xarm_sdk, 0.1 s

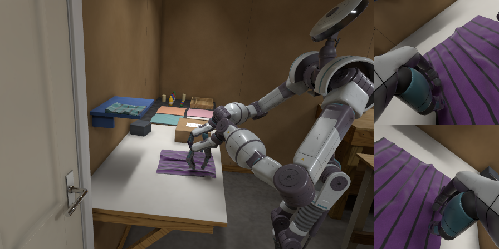R 597 -152 879, 3 1 -100, 100 0 3, 26, tips 21 35 153, 30 81 155, 6 82 155. L 585 69 885, 2 0 -100, -100 0 -2, 26, tips 21 -35 154, 30 -82 154, 6 -81 154. Base. Camera 600 1290 1509, 5 -95 -32, -99 -7 7
right.set_servo_cartesian([597.5, -152.3, 879.4, 178.5, -0.4, 89.8])
right.set_gripper_position(186)
right.move_thumb(21.3, 34.9, 153.2)
right.move_index(29.8, 81.1, 155.0)
right.move_middle(5.6, 81.5, 154.8)
left.set_servo_cartesian([584.9, 68.8, 885.2, -179.0, -0.2, -90.2])
left.set_gripper_position(187)
left.move_thumb(21.4, -34.9, 153.5)
left.move_index(30.1, -81.6, 154.4)
left.move_middle(5.9, -81.2, 154.5)
base.move(0.0, 0.0, 0.0)

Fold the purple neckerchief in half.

right.set_servo_cartesian([597.5, -152.3, 877.4, 178.4, -0.4, 89.8])
right.set_gripper_position(185)
right.move_thumb(21.6, 35.0, 153.3)
right.move_index(29.7, 81.1, 155.0)
right.move_middle(5.6, 81.7, 154.9)
left.set_servo_cartesian([581.9, 67.8, 876.2, -178.9, -0.1, -89.9])
left.set_gripper_position(182)
left.move_thumb(21.6, -34.9, 153.5)
left.move_index(30.1, -81.6, 154.3)
left.move_middle(5.9, -81.3, 154.5)
base.move(-0.1, 0.0, 0.0)
